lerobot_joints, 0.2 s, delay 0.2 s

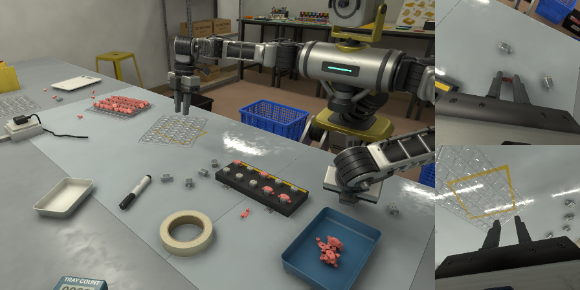R joints 95 73 -82 102 -91 93 -151, 447 -378 110, 18 0 -98, 0 100 0, 31. L joints 90 36 -103 74 125 -104 52, 408 191 24, -62 -15 -77, -23 97 0, 23. Torso joints 242. Base. Camera 1046 352 486, -64 -60 -48, -68 73 -2
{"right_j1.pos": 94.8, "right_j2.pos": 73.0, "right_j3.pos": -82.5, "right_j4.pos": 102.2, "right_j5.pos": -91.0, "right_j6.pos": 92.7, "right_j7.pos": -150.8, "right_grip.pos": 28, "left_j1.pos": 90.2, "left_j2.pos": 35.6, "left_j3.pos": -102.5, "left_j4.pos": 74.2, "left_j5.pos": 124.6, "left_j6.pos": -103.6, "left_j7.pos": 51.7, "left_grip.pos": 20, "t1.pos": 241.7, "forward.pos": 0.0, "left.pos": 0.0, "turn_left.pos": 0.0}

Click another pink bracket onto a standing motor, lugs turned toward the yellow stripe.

{"right_j1.pos": 94.7, "right_j2.pos": 73.0, "right_j3.pos": -82.5, "right_j4.pos": 102.2, "right_j5.pos": -91.0, "right_j6.pos": 92.6, "right_j7.pos": -150.9, "right_grip.pos": 28, "left_j1.pos": 95.4, "left_j2.pos": 33.7, "left_j3.pos": -99.7, "left_j4.pos": 79.1, "left_j5.pos": 123.0, "left_j6.pos": -101.3, "left_j7.pos": 57.1, "left_grip.pos": 0, "t1.pos": 242.4, "forward.pos": 0.2, "left.pos": -0.1, "turn_left.pos": 0.0}
